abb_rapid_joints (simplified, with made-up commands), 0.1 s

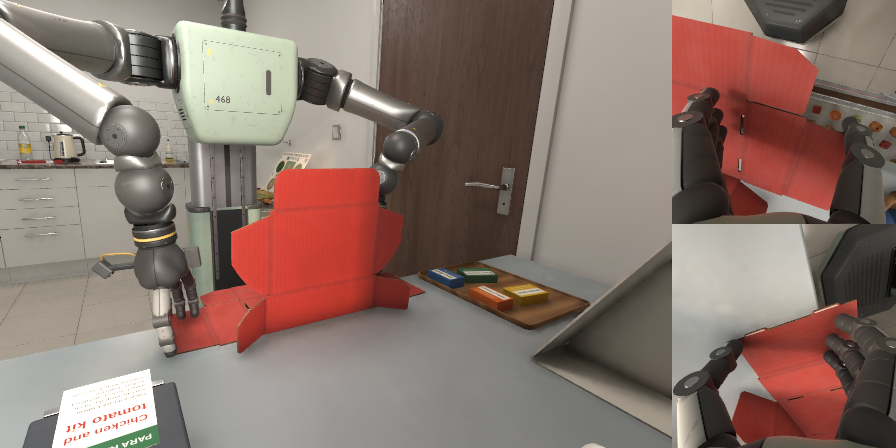R joints 88 45 -120 103 -54 -4 -19, 478 -232 838, 0 11 -99, -96 28 3, 91, tips 0 -55 144, 23 60 144, 0 53 146, -23 53 147. L joints 58 52 -83 113 -71 -15 61, 399 178 838, -6 -23 -97, -12 97 -22, 126, tips 0 75 145, 23 -74 146, 0 -74 146, -23 -74 147. Torso joints 799. Base. Camera 1075 -290 1146, -83 50 -22, 51 86 3
T_ROB_R: MoveAbsJ [88.3,45.4,-119.7,102.6,-54.5,-4.0,-18.8], v10, fine, tool0;
T_ROB_R: g_MoveTo 90.7;
T_ROB_R: Set_thumb [0.0,-55.2,144.4];
T_ROB_R: Set_index [23.0,59.6,144.2];
T_ROB_R: Set_middle [0.0,53.3,146.2];
T_ROB_R: Set_ring [-23.0,53.2,146.8];
T_ROB_L: MoveAbsJ [58.0,51.6,-82.5,112.6,-70.6,-14.6,60.7], v10, fine, tool0;
T_ROB_L: g_MoveTo 126.1;
T_ROB_L: Set_thumb [0.0,75.0,144.8];
T_ROB_L: Set_index [23.0,-74.4,146.4];
T_ROB_L: Set_middle [0.0,-74.4,146.4];
T_ROB_L: Set_ring [-23.0,-73.9,146.8];
Set_torso [799.1];
Set_base [0.0,0.0,0.0];

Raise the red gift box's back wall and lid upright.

T_ROB_R: MoveAbsJ [86.2,46.1,-120.1,103.4,-51.2,-7.4,-18.7], v100, fine, tool0;
T_ROB_R: Set_thumb [0.0,-54.2,145.0];
T_ROB_R: Set_index [23.0,54.4,146.5];
T_ROB_R: Set_middle [0.0,53.2,146.6];
T_ROB_R: Set_ring [-23.0,53.1,146.7];
T_ROB_L: MoveAbsJ [60.4,52.0,-83.1,114.6,-72.1,-14.0,62.4], v100, fine, tool0;
T_ROB_L: Set_thumb [0.0,75.9,144.2];
T_ROB_L: Set_index [23.0,-74.3,146.5];
T_ROB_L: Set_middle [0.0,-74.3,146.5];
T_ROB_L: Set_ring [-23.0,-73.8,146.9];
Set_base [0.2,0.0,0.0];
